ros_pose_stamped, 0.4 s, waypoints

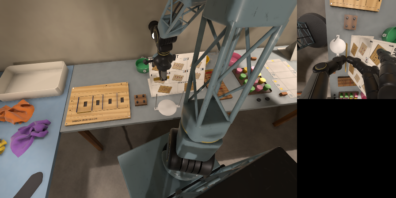R 499 -143 293, 5 -5 -100, 96 -27 7, 0, tips 0 -12 175, 30 97 176, 0 8 177, -30 96 176. Base. Head -25 56. Camera 4 173 923, 50 -23 -83, -42 -91 0
pose: {position: {x: 0.4990, y: -0.1429, z: 0.2930}, orientation: {x: 0.796, y: 0.604, z: 0.006, w: 0.037}}
gripper: {position: 0.0000}
thumb: {thumb_x: 0.0000, thumb_y: -0.0115, thumb_z: 0.1753}
index: {index_x: 0.0303, index_y: 0.0972, index_z: 0.1757}
middle: {middle_x: 0.0000, middle_y: 0.0083, middle_z: 0.1774}
ring: {ring_x: -0.0303, ring_y: 0.0956, ring_z: 0.1756}
base: {forward: 0.0000, left: 0.0000, turn_left: 0.000}
head: {pan: -0.437, tilt: 0.983}

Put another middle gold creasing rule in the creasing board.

pose: {position: {x: 0.5617, y: 0.0004, z: 0.2683}, orientation: {x: 0.796, y: 0.604, z: 0.008, w: 0.040}}
thumb: {thumb_x: 0.0000, thumb_y: -0.0015, thumb_z: 0.1710}
index: {index_x: 0.0303, index_y: 0.0968, index_z: 0.1759}
middle: {middle_x: 0.0000, middle_y: -0.0073, middle_z: 0.1694}
ring: {ring_x: -0.0303, ring_y: 0.0952, ring_z: 0.1758}
